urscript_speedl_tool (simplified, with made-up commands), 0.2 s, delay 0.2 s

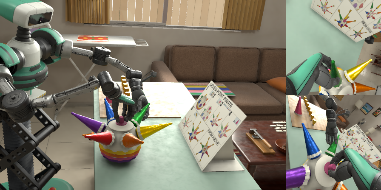R -51 611 1234, 1 100 1, 67 -1 74, 18, tips 15 29 125, 21 62 126, 4 62 126, -13 55 121, -28 57 109. L 39 644 1359, -8 23 -97, -48 -86 -17, 30, tips 16 -21 125, 21 -65 125, 4 -67 125, -13 -59 121, -28 -62 109. Base. Camera 801, 3 37 93, 100 -7 0

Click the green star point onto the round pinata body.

right: speedl(in_tool([-0.110, -0.038, -0.136, -0.01, 0.00, 0.51]), a=5)
right: rq_move(152)
right: set_thumb([0.000, -0.044, 0.002])
right: set_index([-0.001, 0.048, -0.003])
right: set_middle([0.000, 0.048, 0.002])
right: set_ring([0.000, 0.071, 0.000])
right: set_little([0.000, 0.061, 0.005])
left: speedl(in_tool([-0.013, 0.025, -0.212, -0.01, -0.21, 0.34]), a=5)
left: rq_move(117)
left: set_thumb([-0.005, 0.049, 0.000])
left: set_index([0.000, -0.056, 0.000])
left: set_middle([0.000, -0.049, 0.000])
left: set_ring([0.000, -0.066, 0.002])
left: set_little([0.000, -0.066, 0.003])
set_base([0.000, 0.000, 0.00])
